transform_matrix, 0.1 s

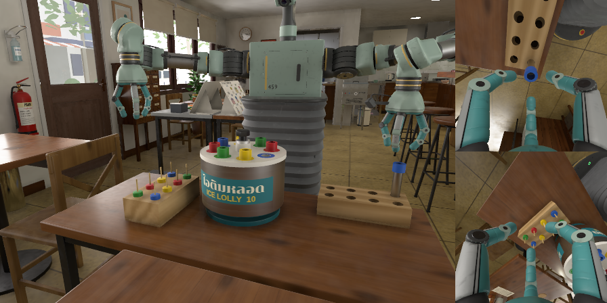R 439 -438 1009, 0 0 -100, -16 99 0, 56, tips 0 -36 147, 31 18 147, -31 18 147. L 361 349 930, 0 -1 -100, -81 -59 0, 57, tips 0 37 147, 32 -18 146, -31 -18 146. Base. Camera 1276 108 1129, -93 -26 -25, -27 96 -1
right matrix: -0.987 -0.161 0.004 0.439 -0.161 0.987 0.005 -0.438 -0.005 0.004 -1.000 1.009; gripper: 0.056; thumb: 0.000 -0.036 0.147; index: 0.031 0.018 0.147; middle: -0.031 0.018 0.147
left matrix: 0.588 -0.809 0.001 0.361 -0.809 -0.588 -0.009 0.349 0.008 0.005 -1.000 0.930; gripper: 0.057; thumb: 0.000 0.037 0.147; index: 0.032 -0.018 0.146; middle: -0.031 -0.018 0.146
base: 0.000 0.000 0.000

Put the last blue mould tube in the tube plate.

right matrix: -0.987 -0.161 0.004 0.439 -0.161 0.987 0.006 -0.438 -0.004 0.005 -1.000 1.009; thumb: 0.000 -0.036 0.146; index: 0.032 0.018 0.147; middle: -0.030 0.018 0.146
left matrix: 0.579 -0.816 0.001 0.361 -0.816 -0.579 -0.001 0.356 0.002 0.000 -1.000 0.910; gripper: 0.056; index: 0.032 -0.017 0.146
